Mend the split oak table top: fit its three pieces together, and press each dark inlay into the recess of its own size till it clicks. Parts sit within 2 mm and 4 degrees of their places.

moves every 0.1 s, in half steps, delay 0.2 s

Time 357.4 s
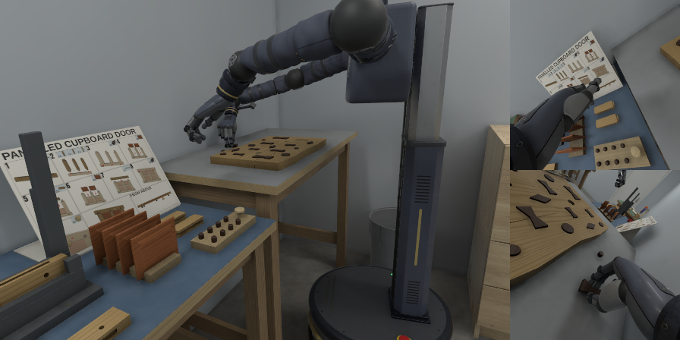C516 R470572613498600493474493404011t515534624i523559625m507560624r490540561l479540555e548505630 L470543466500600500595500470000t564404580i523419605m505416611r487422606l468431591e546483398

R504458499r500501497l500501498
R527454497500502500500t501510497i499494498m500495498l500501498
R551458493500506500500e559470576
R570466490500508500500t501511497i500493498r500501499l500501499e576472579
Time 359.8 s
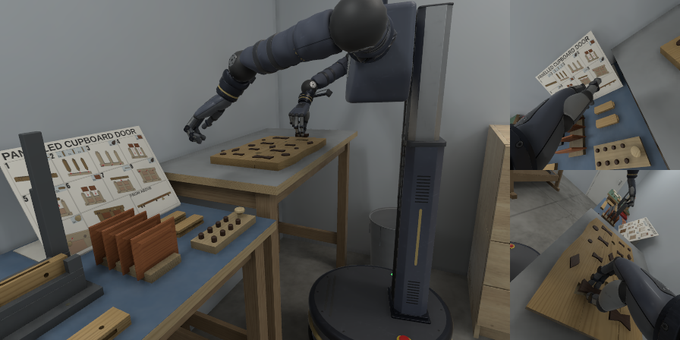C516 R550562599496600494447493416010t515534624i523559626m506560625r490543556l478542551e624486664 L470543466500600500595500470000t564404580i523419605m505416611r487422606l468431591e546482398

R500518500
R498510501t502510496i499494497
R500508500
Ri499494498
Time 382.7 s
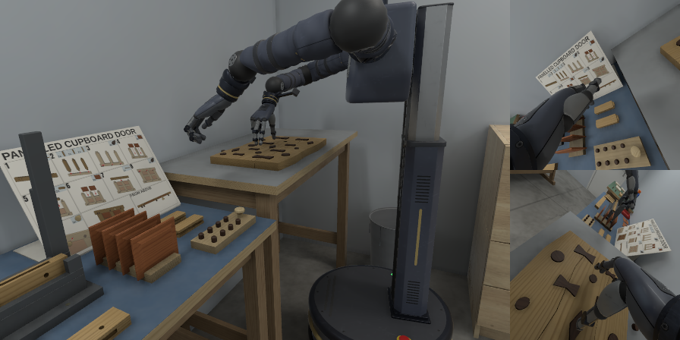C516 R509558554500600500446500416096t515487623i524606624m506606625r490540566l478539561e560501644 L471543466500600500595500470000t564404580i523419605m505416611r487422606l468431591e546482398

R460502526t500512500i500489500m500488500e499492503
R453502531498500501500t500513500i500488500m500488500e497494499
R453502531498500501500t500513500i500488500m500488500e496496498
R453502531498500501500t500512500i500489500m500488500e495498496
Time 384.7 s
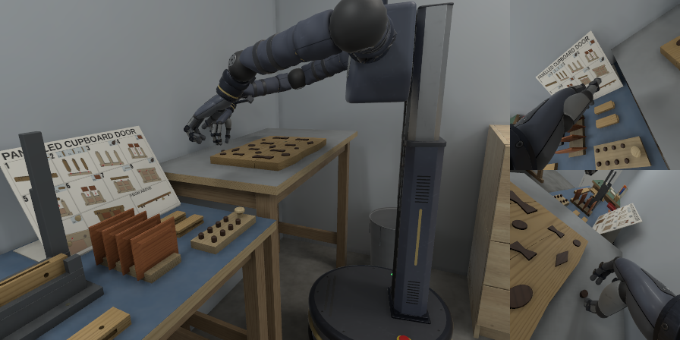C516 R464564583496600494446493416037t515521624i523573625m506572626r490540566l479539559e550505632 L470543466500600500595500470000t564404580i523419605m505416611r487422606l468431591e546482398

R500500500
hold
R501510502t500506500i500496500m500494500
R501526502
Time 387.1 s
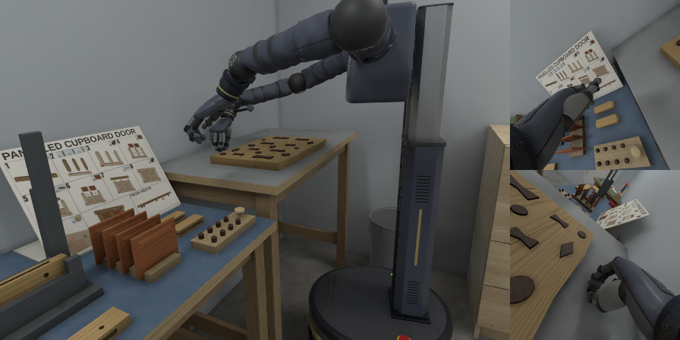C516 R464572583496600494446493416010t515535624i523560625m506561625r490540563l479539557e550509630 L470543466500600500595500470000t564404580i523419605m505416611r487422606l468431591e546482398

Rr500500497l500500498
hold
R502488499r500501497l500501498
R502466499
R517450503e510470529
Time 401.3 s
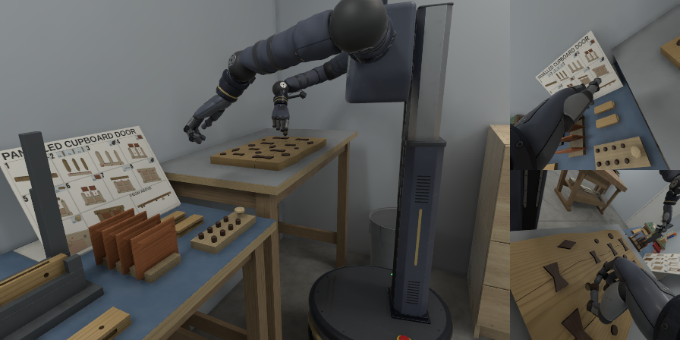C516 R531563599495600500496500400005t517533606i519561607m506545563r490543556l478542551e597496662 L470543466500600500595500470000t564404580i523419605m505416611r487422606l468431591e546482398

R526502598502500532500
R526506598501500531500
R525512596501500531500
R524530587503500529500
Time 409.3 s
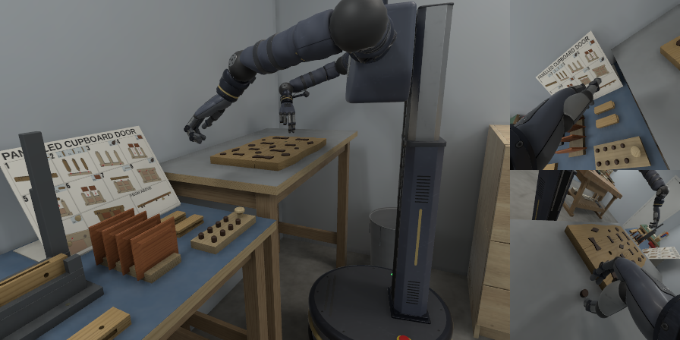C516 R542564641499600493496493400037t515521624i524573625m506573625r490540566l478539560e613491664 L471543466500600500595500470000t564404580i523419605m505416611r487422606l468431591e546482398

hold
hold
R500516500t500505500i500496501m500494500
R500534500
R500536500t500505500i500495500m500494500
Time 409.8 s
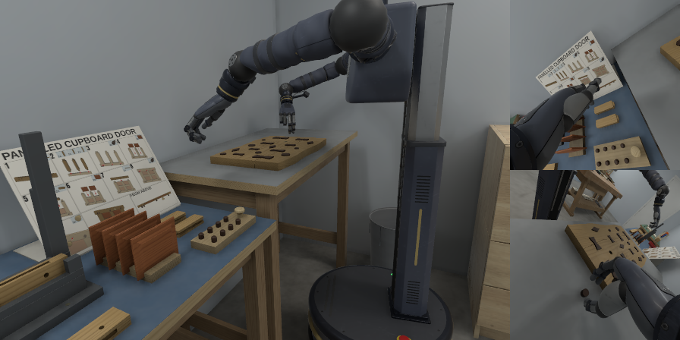C516 R542565641499600493496493400037t515521624i524573625m506573626r490540566l478539560e613491664 L471543466500600500595500470000t564404580i523419605m505416611r487422606l468431591e546482398

R500528500t500502499m500498499
R500514500t500503499i500497499m500498499r500500498l501500499
Rt500501500i500499500r500500499l501500500
R500500500t500501500i500499500m500498500r500500499l500500499
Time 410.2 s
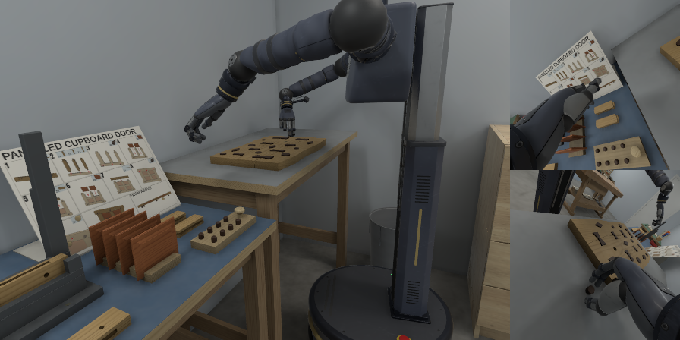C516 R542571641499600493496493400025t515526624i524567626m506566625r490540566l478539560e611494664 L470543466500600500595500470000t564404580i523419605m505416611r487422606l468431591e546482398

Rt500501500m500499500r500500499l500500498
Ri500499500r500500498
Rr500500501l500500501
Rt500501500i500497500m500498500r500500502
Rt500503500i500495500m500496500
Ri500495500
Rt499503500i500495500m500496500
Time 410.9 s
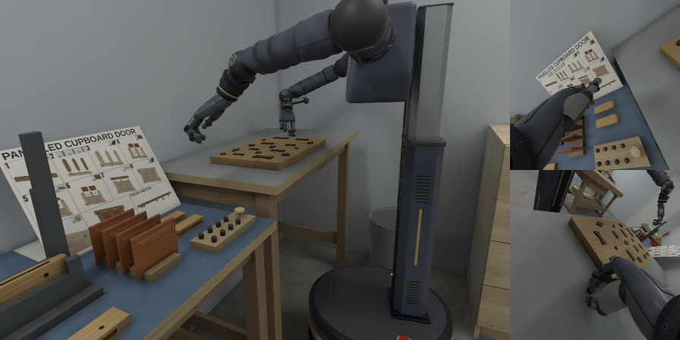C516 R542572641499600493496493400021t515528624i524565625m506564625r490540565l479539559e611494664 L471543466500600500595500470000t564404580i523419605m505416611r487422606l468431591e546482398

Rt499503501i500496500m500496501
Rt500500501
Rt501503499i499498499m500499499
Rt501509497i499497498m500498497r500500497l500500498
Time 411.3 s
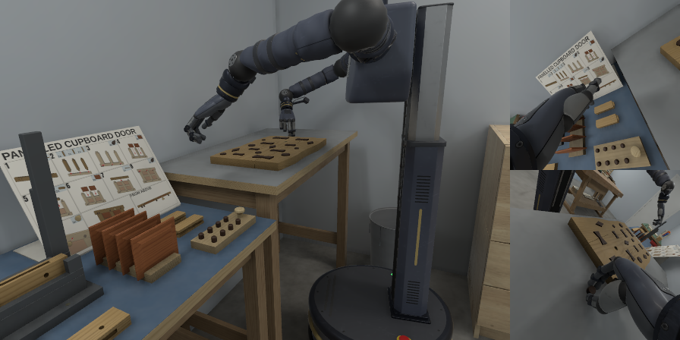C516 R542572641499600493496493400013t515531624i524559626m506559625r490540566l478539559e611494664 L471543466500600500595500470000t564404580i523419605m505416611r487422606l468431591e546482398

Rt502513496i499495498m500497497l501500497
Rt501511496r500500497
Rt501511496i499493498m500495498r500500497l501501498
Rt501510497r500500497l501500498
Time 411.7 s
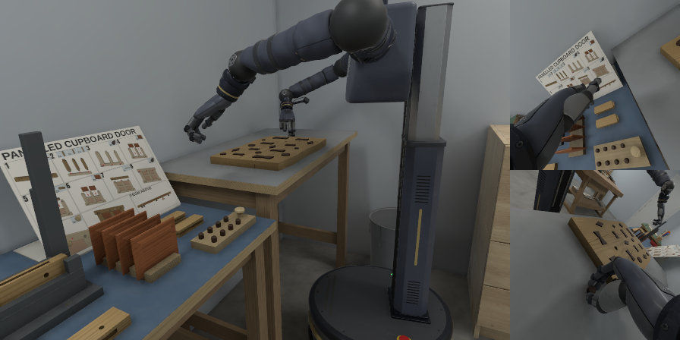C516 R542572641499600493496493400011t515533624i524559625m506559624r490540564l479539558e611494664 L471543466500600500595500470000t564404580i523419605m505416611r487422606l468431591e546482398

Rr500500497l500500498
R500496500r500500497l500500498
R500478500
R498458494t501511497r500501498l500501498
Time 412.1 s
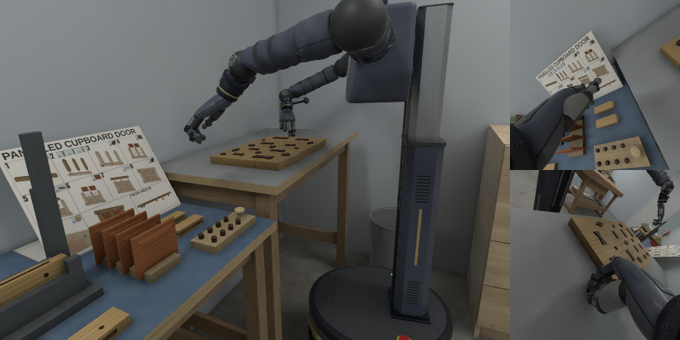C516 R542572641499600493496493400010t515533624i524558625m506558624r490540560l479540555e611494664 L471543466500600500595500470000t564404580i523419605m505416611r487422606l468431591e546482398

R494448468
R485448441
R480466418m499496499r499501499l500501499
R477486403499500498500e471502500
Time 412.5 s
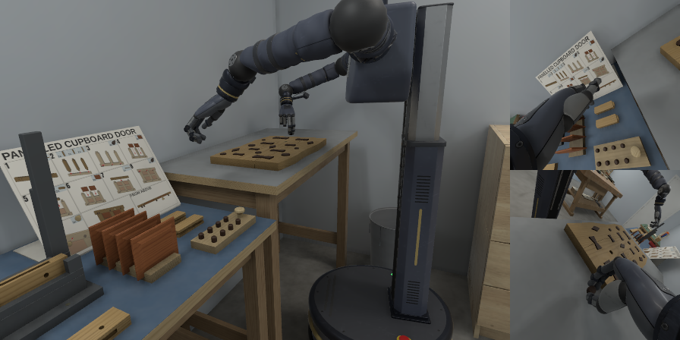C516 R541564638499600494496494400010t515533624i524558625m506558624r491541558l479541552e612492664 L471543466500600500595500470000t564404580i523419605m505416611r487422606l468431591e546482398

R474496398
R474500398r500501499l500500499
R476502398
R477502403
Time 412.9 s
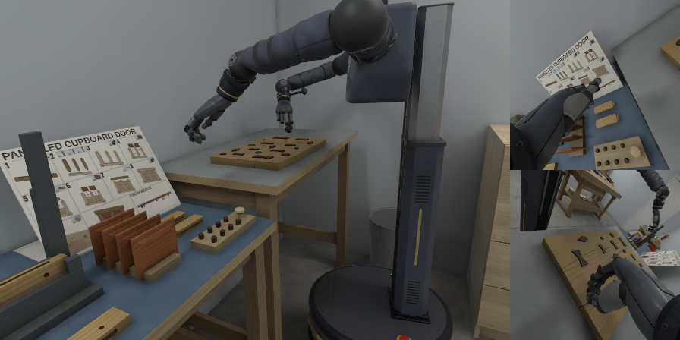C516 R536560618500600494496494400010t515533624i524558625m506558625r490542557l478542552e607492664 L471543466500600500595500470000t564404580i523419605m505416611r487422606l468431591e546483398

R483506427
R490510459
R496508483
hold
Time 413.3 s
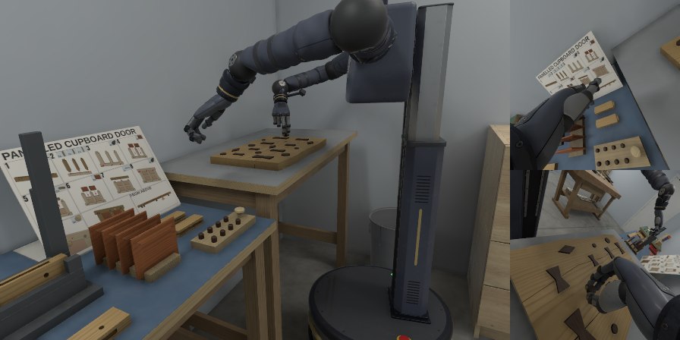C516 R531561598500600494496494400010t515533624i524558625m506558625r490542556l478541551e596497662 L470543466500600500595500470000t564404580i523419605m505416611r487422606l468431591e546483398

R502500499
Re498492501
R500500500
hold
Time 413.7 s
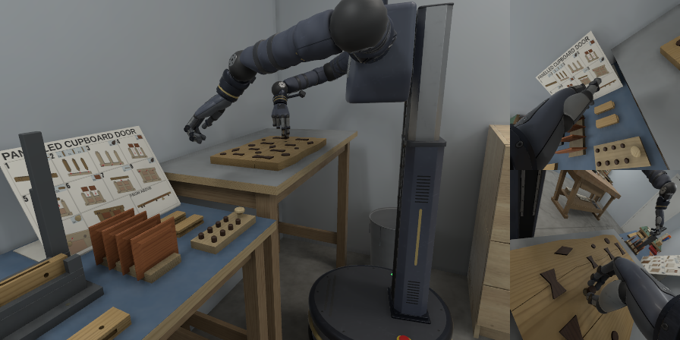C516 R531562596500600493496493400010t515533624i524558625m506558625r490542556l478541551e595498661 L471543466500600500595500470000t564404580i523419605m505416611r487422606l468431591e546483398

hold
R500510500
R500518500
R500518500
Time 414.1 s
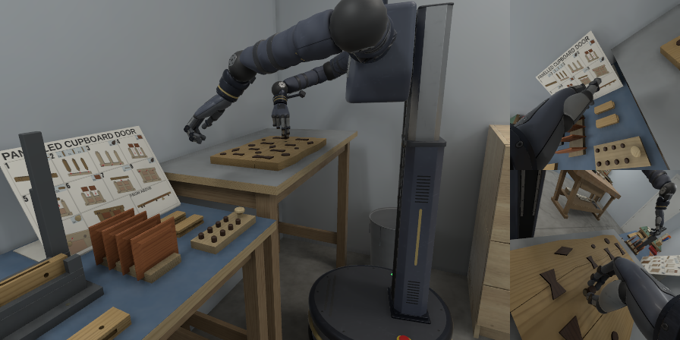C516 R531562596500600493496493400010t515533624i524558625m506558625r490542556l478541551e595497661 L470543466500600500595500470000t564404580i523419605m505416611r487422606l468431591e546482398

R500512500
R502508499
R502506499
R500504500
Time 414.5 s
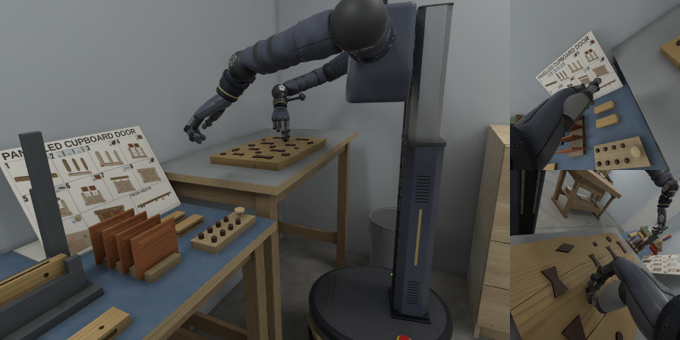C516 R531565596500600493496493400010t515533624i524558625m506558625r490542556l478541551e594498661 L470543466500600500595500470000t564404580i523419605m505416611r487422606l468431591e546482398

R500504500t501508497r500501500
Rt501510497
hold
hold
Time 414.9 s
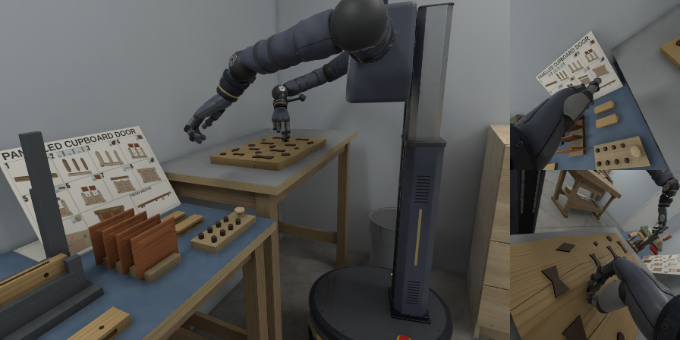C516 R531566596500600493496493400009t515533624i524558625m505558625r490543556l478541551e594499661 L471543466500600500595500470000t564404580i523419605m505416611r487422606l468431591e546482398

R500502500t501507499i499495499m501497499
R500498500t500505499i499496499m501498499
Rt500503499m501499499l501500501
Rt500502499i499497499r500499502l501500502
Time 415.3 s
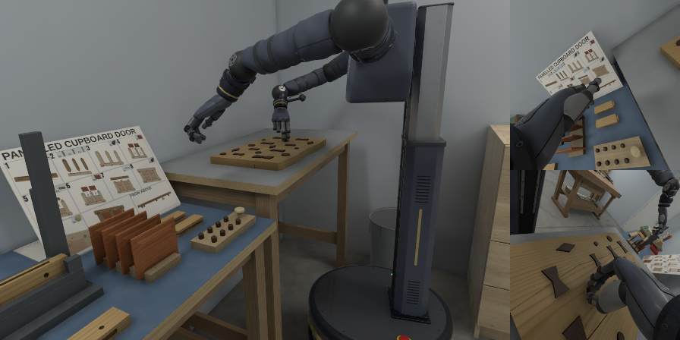C516 R531566596500600493496493400010t515534624i524558625m506558625r490543556l478541551e594499661 L471543466500600500595500470000t564404580i523419605m505416611r487422606l468431591e546482398

Rm500499500r500499503l501499503
Ri499498499m500500501r500499503
Rt500501500i499499500
Ri500499500m500500499r500500499l500500499
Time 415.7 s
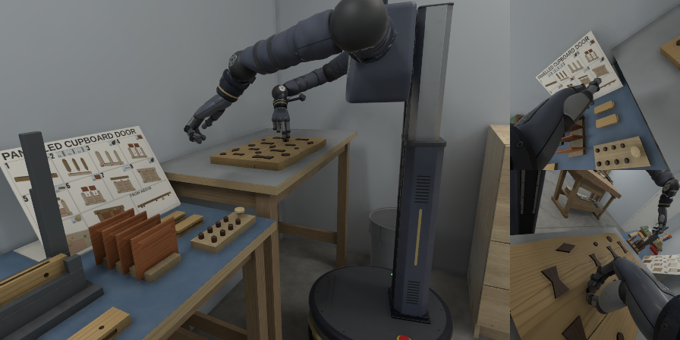C516 R531565595500600493496493400011t515532624i524558625m507559625r490542558l479541553e594499661 L471543466500600500595500470000t564404580i523419605m505416611r487422606l468431591e546482398

Rt500499500i500501500m500500499
Rt500498500i500502500m500501499l500501499
Rt500497500i500504500m500503500
Rt500497500
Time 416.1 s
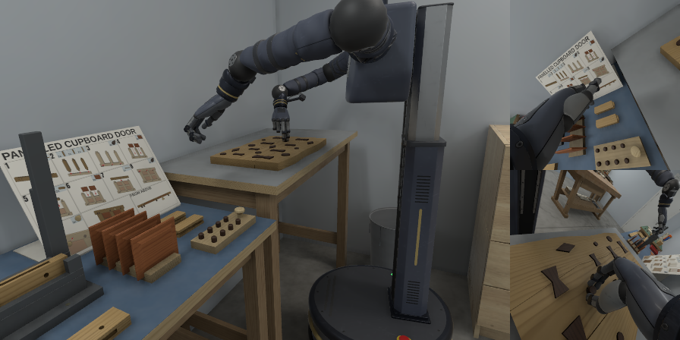C516 R531565596500600493496493400013t515531624i524559626m507560625r490542559l479541553e594499661 L470543466500600500595500470000t564404580i523419605m505416611r487422606l468431591e546482398

hold
Rt500498500r500500499
hold
hold
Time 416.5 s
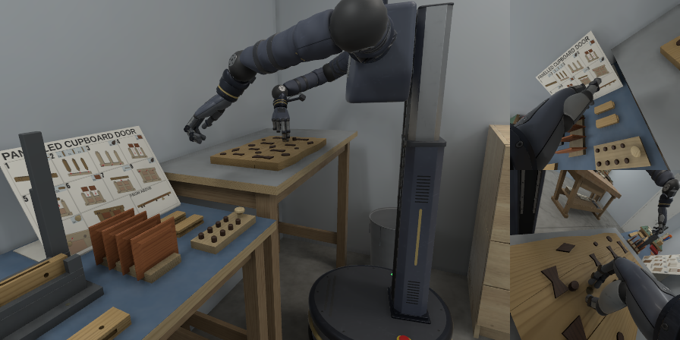C516 R531565596500600493496493400019t515528624i524562626m507563625r490542558l478541553e594499661 L470543466500600500595500470000t564404580i523419605m505416611r487422606l468431591e546482398

hold
R500496500
R500490500
R500484500t500501500i500503500m500502500r500500502l500500502
R500482500r500497503
R500488500m500502500r500499506l501498503
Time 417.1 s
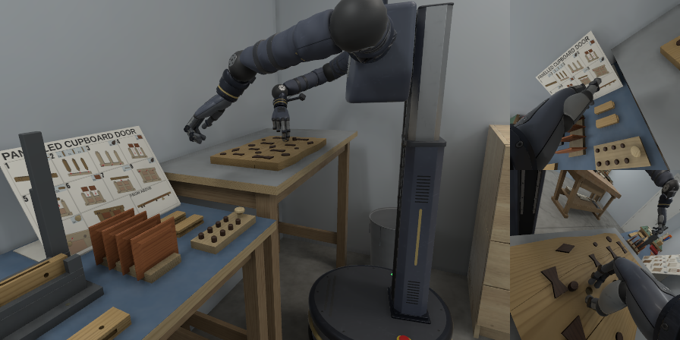C516 R531564596500600493496493400020t515527624i524563626m507563625r490542558l478541553e594498661 L470543466500600500595500470000t564404580i523419605m505416611r487422606l468431591e546482398

Rl501498503
Rl500500503
Rr500500502l500500502
R501498502r500500502l500500502
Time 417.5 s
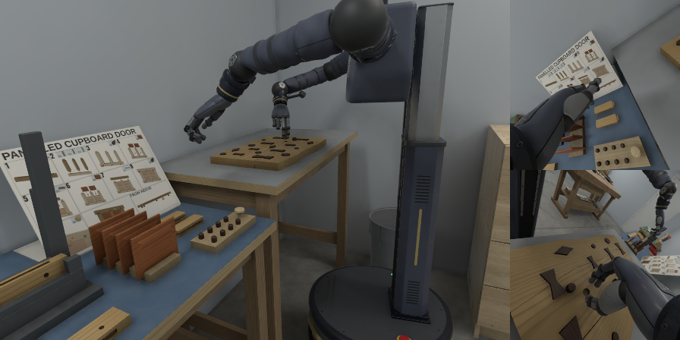C516 R531562596500600493496493400022t515528624i524565626m507565625r490540563l479540556e595497661 L471543466500600500595500470000t564404580i523419605m505416611r487422606l468431591e546482398

R503486501501498494500l500499502
R506474501500496486500r500500501
R507480503501494476500
R509490503502490467500
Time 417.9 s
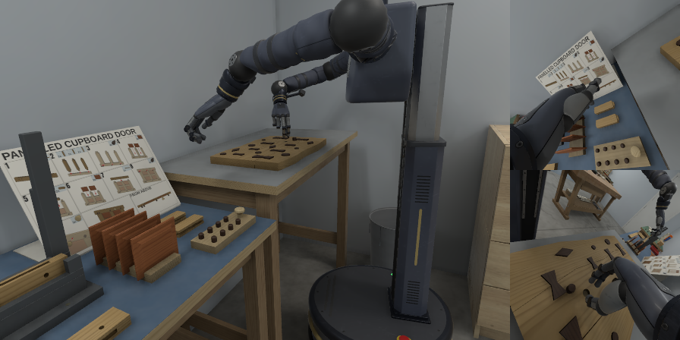C516 R532560596503600494497494400022t515528624i524566626m507565625r490541566l478539559e594497661 L471543466500600500595500470000t564404580i523419605m505416611r487422606l468431591e546482398

R512494504503490465500
R512496504503490465500
R512498504506490465500e453502483
R513498501506490465500e452500481
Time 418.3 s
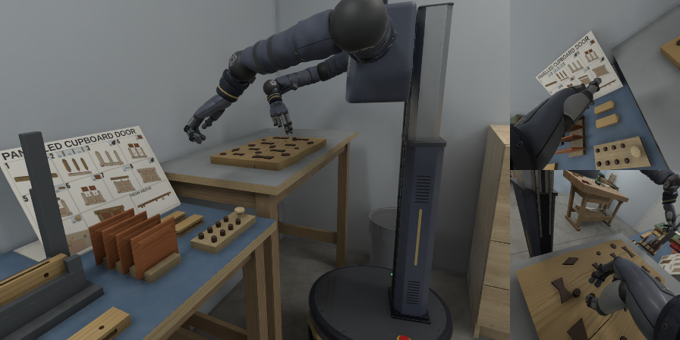C516 R535557597527596496502495400022t515528624i524566626m507565625r490541566l478539559e587497659 L470543466500600500595500470000t564404580i523419605m505416611r487422606l468431591e546482398

R513496501506490465500
R512498504504490466500
R509498503504490473500
R507500500504494481500
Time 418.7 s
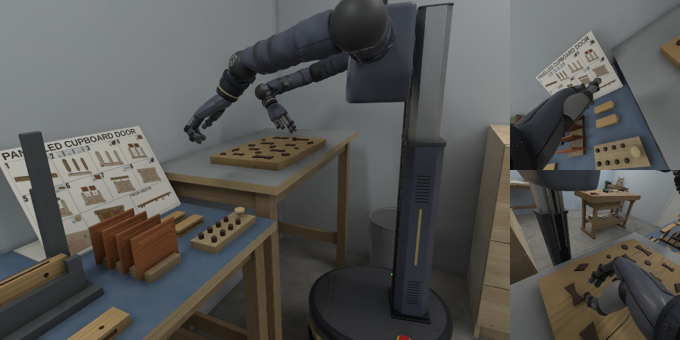C516 R538556598552586503509498400022t515528624i524566626m507565625r490541566l478539559e577498655 L470543466500600500595500470000t564404580i523419605m505416611r487422606l468431591e546483398

hold
R503500501
hold
hold
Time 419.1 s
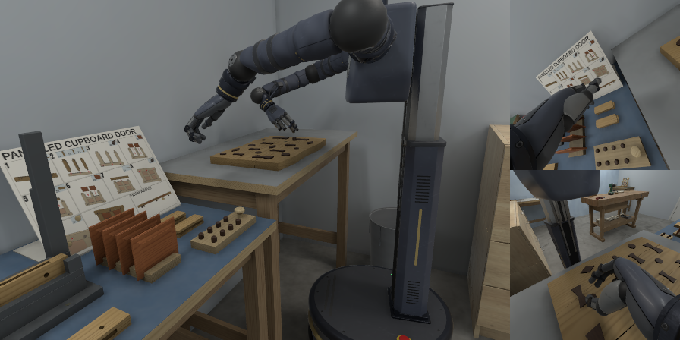C516 R540556598561579506512499401022t515528624i524566626m507565625r490541566l478539559e572499652 L470543466500600500595500470000t564404580i523419605m505416611r487422606l468431591e546482398

hold
Rt500496501i500506501m499497498
Rt500484503i498519503m498485486
Rt500470501i497531500m499478467
Rt500467498i494531497m501483461
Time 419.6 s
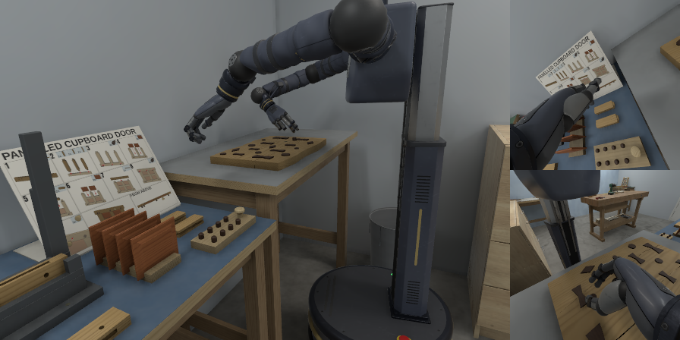C516 R540556598561579506512499401025t515526625i524570627m506563623r490541566l478539559e572499653 L470543466500600500595500470000t564404580i523419605m505416611r487422606l468431591e546482398

Rt500476496i494520495m501494470
Ri494509497
Ri497503499m500499494
Rm500501495
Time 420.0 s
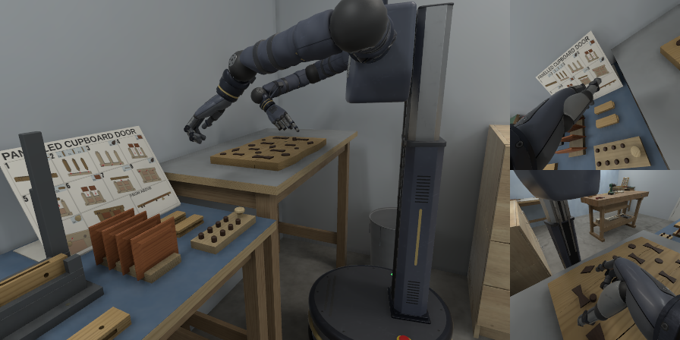C516 R540556598561579506512499401067t515491624i517604624m506543580r490541566l478539559e572499653 L470543466500600500595500470000t564404580i523419605m505416611r487422606l468431591e546482398

hold
Rt500503501i500498500
Rt500516502i500490502
R500502500t500518501i500487501
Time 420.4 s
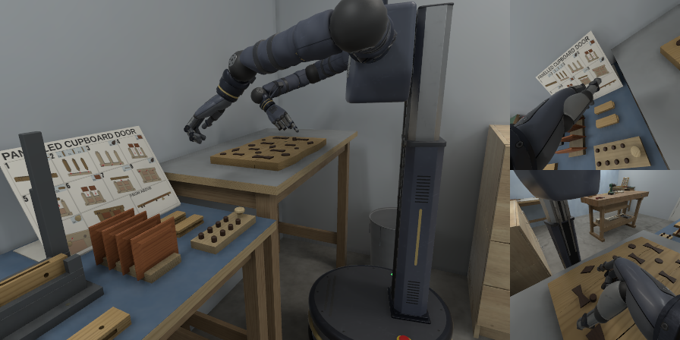C516 R540556598561579506512499401071t515488623i515606624m506544574r490541566l478539559e572499653 L471543466500600500595500470000t564404580i523419605m505416611r487422606l468431591e546482398

R500504500i500485501
R500506500t500511500i500488500
R500506500t500515500i500488500
R500506500t500516500i500488500
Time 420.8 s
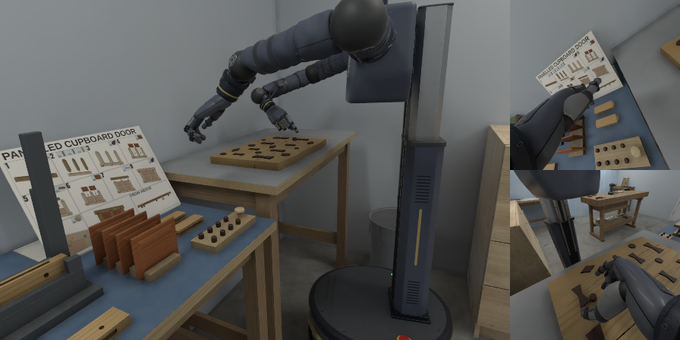C516 R540557598561579506512499401045t515506624i515589625m506544574r490541566l478539559e572500652 L471543466500600500595500470000t564404580i523419605m505416611r487422606l468431591e546482398

R500506500i500488500
R500506500t500499500i500499500
R500506500t500496500i500499500
R502506499t500498500i500498500
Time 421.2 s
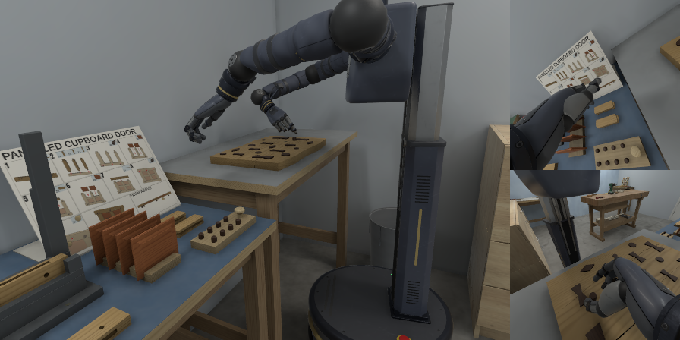C516 R540558598561579506512499401022t515522624i515575625m506544574r490541566l478539559e572500652 L471543466500600500595500470000t564404580i523419605m505416611r487422606l468431591e546482398

R502506499t500501500m500500499r500500499l501500499
R500506500t500501500i499499500m500500501r500499500l501500500
R500506500t501502500i500498500m500500501
R500506500t500502500m500500499r500500499
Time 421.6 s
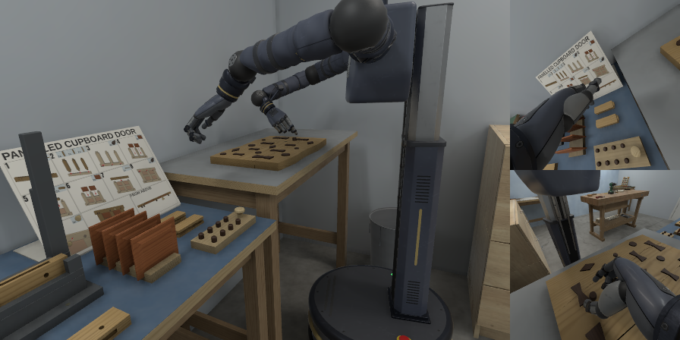C516 R540559598561579506512499401024t515520624i515574625m506544573r490541566l479539559e572501652 L471543466500600500595500470000t564404580i523419605m505416611r487422606l468431591e546482398

R500506500t500503500i500497500m501500500r499500500
R500506500t500501500m500500499
R502506499m500500501r500500501
R502506499t500501500i500498500
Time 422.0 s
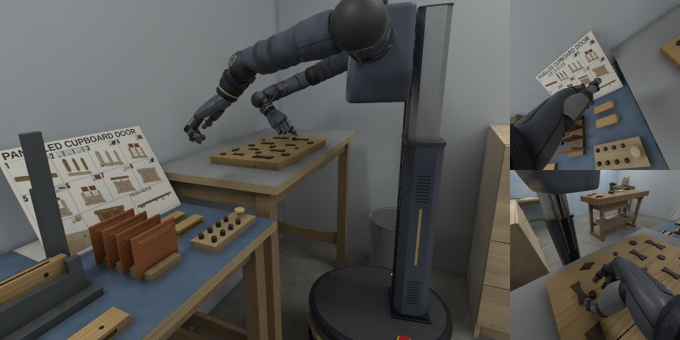C516 R540561598561579506512499401020t515522624i515572626m507543574r490540566l479539559e572502652 L470543466500600500595500470000t564404580i523419605m505416611r487422606l468431591e546482398

R500504500t500501500i500499500
hold
R500502500
hold
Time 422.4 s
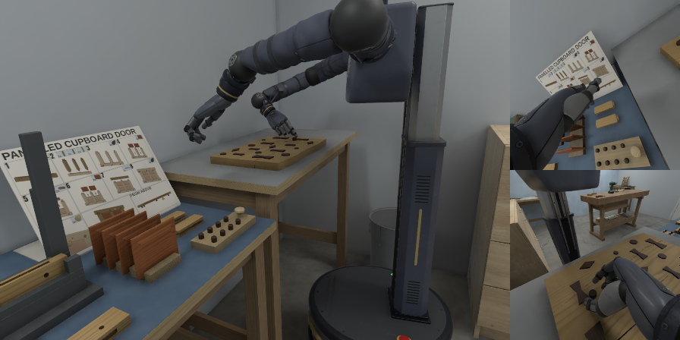C516 R540562598561579506512499401019t515523624i515570626m506543574r490540566l479539559e572502651 L471543466500600500595500470000t564404580i523419605m505416611r487422606l468431591e546482398

hold
R500510500
R500518500
R500520500
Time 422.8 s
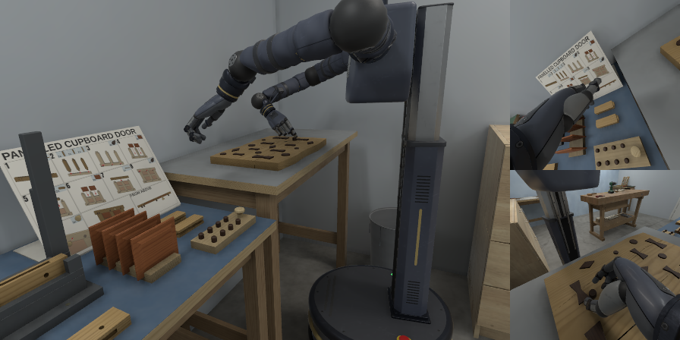C516 R540562598561579506512499401019t515523624i515570626m506543574r490540566l479539559e572502651 L471543466500600500595500470000t564404580i523419605m505416611r487422606l468431591e546482398

R500516500
hold
hold
hold
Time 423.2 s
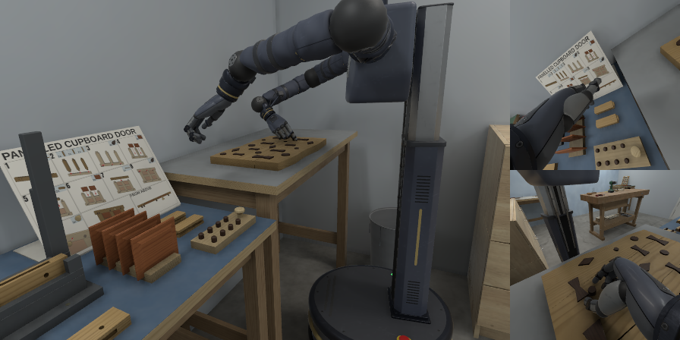C516 R540566598561579506512499401019t516523624i515570626m506543574r490540566l479539559e571504651 L470543466500600500595500470000t564404580i523419605m505416611r487422606l468431591e546482398

hold
Rt499504500i500495500
Rt499511500
Ri500494500
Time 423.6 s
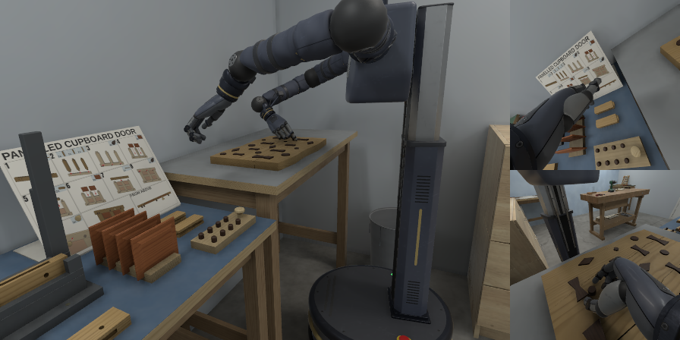C516 R540566598561579506512499401019t516523624i515570626m506543574r490540566l479539559e571504650 L471543466500600500595500470000t564404580i523419605m505416611r487422606l468431591e546482398

Rt498505500i500494500
Ri500498500
Rt499506498i501493498m500500499r500500499
Rt499511497i501489497m500500497r500500497l500500498
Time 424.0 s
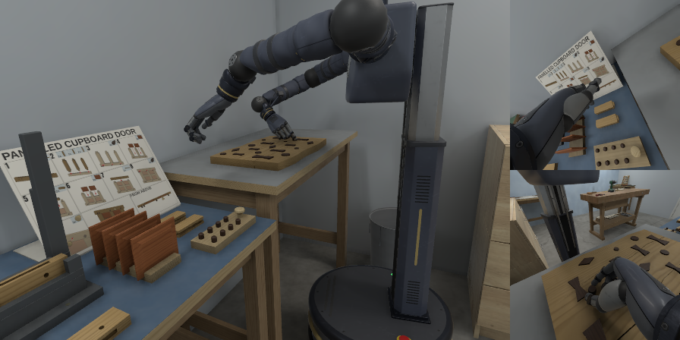C516 R540566598561579506512499401007t517531625i515563626m506543574r490540566l479539559e571504650 L471543466500600500595500470000t564404580i523419605m505416611r487422606l468431591e546482398

Rt500514496i502487496
Rt499509498i501492498m500500497r500500497l501500497
Rt499510497i501491497m500500497r500500497
Rt499506498i501495498m500500497r500500497l501501497
Ri501496499m500500497r500500497
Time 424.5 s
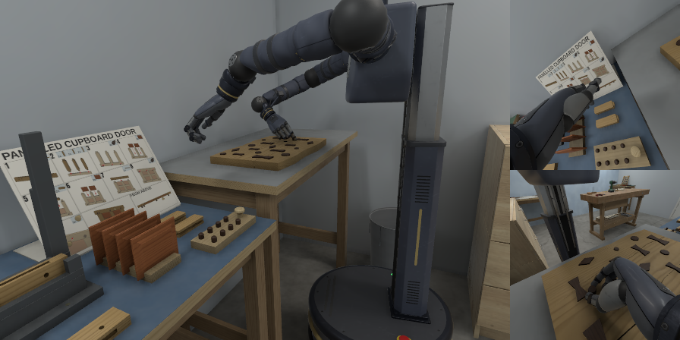C516 R540566598561579506512499401004t517533624i516561625m506544571r490540563l479539557e571504651 L471543466500600500595500470000t564404580i523419605m505416611r487422606l468431591e546482398

Rt499505499m500500497r500501498l500500498
R501496502l500501499
R502478506499500503500i500494498r499501499e507482510
R503460512499502510500e520472520
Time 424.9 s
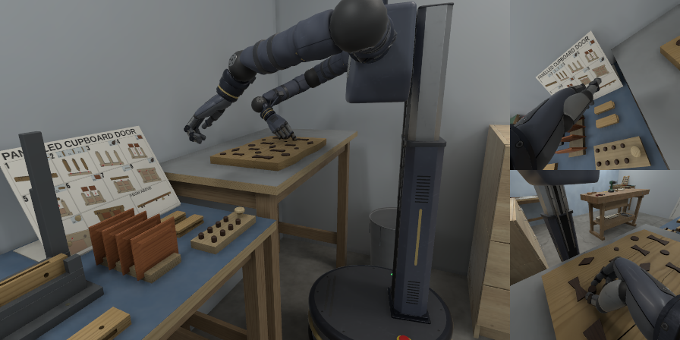C516 R540566598561579506512499401005t516533624i516562625m507544567r491540560l479540554e571504651 L471543466500600500595500470000t564404580i523419605m505416611r487422606l468431591e546482398

R506464527498508525500e555468536
R510478544496514538500
R513488553497516543500t501506498i501495499r500501500
R513492553496516545500
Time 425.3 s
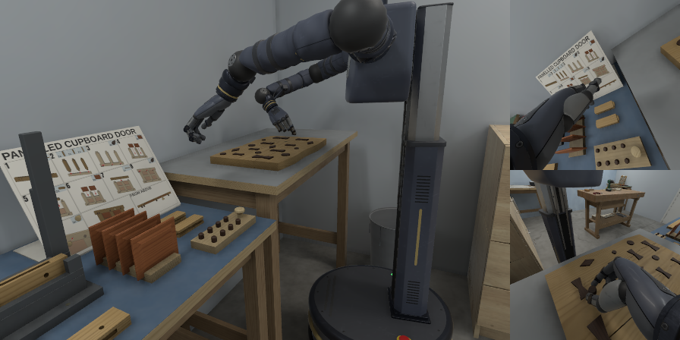C516 R540560602550587503508499400005t515532624i515561625m507544566r490541559l479541554e577499655 L470543466500600500595500470000t564404580i523419605m505416611r487422606l468431591e546482398

R511494550499516546500
R511496550501514545500t501505499
R511500550502514544500
R511500550504516546500
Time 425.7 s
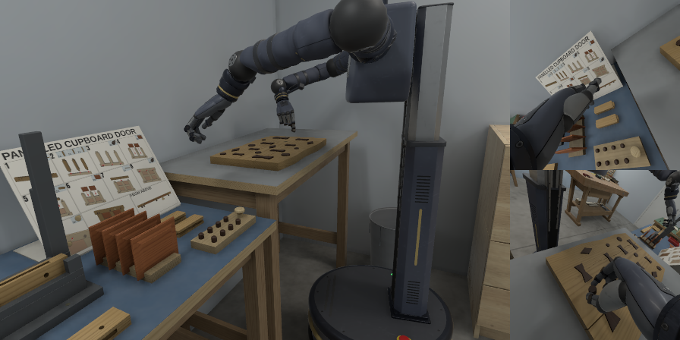C516 R542558613517598498496498400005t516533624i516562625m507544566r490542559l479541554e600493663 L471543466500600500595500470000t564404580i523419605m505416611r487422606l468431591e546482398

R513500549504516546500
R513502549505516544500
R512506547508516545500
R511508546508514545500
